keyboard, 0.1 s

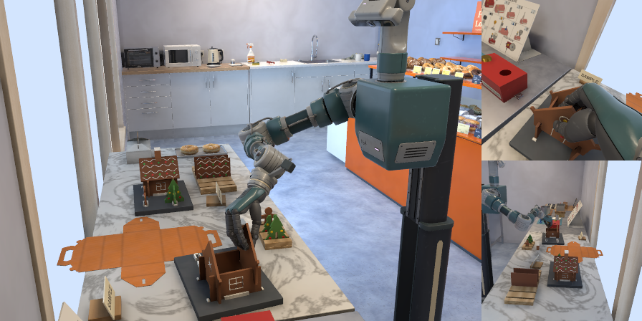R 7 506 984, 10 90 -42, -88 -12 -47, 1, tips 15 39 124, 21 56 126, 4 53 125, -12 50 122, -27 51 109. Base. Camera 630, -1 29 96, 100 2 0

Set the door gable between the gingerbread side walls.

> f3 x1
